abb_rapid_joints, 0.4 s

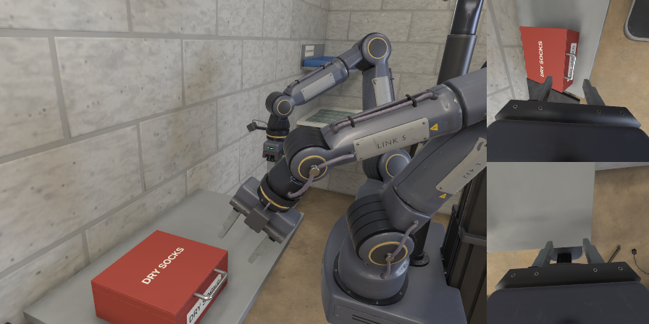R joints -28 19 0 110 -21 61 40, 374 -89 952, 1 0 -100, -1 -100 0, 59. L joints 21 -28 -7 131 -7 41 -120, 295 355 995, 49 0 -87, -87 0 -49, 60. Torso joints 455. Base. Camera 82 844 1355, 37 -86 -35, -91 -40 3
T_ROB_R: MoveAbsJ [-27.9,19.4,-0.2,110.2,-20.6,61.4,40.1], vmax, fine, tool0;
T_ROB_R: g_MoveTo 58.7;
T_ROB_L: MoveAbsJ [21.4,-27.6,-7.1,131.3,-7.5,41.0,-119.7], vmax, fine, tool0;
T_ROB_L: g_MoveTo 60.4;
Set_torso [454.9];
Set_base [0.0,0.0,0.0];

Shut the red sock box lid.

T_ROB_L: MoveAbsJ [21.2,-28.1,-7.0,130.5,-7.4,42.3,-119.7], vmax, fine, tool0;
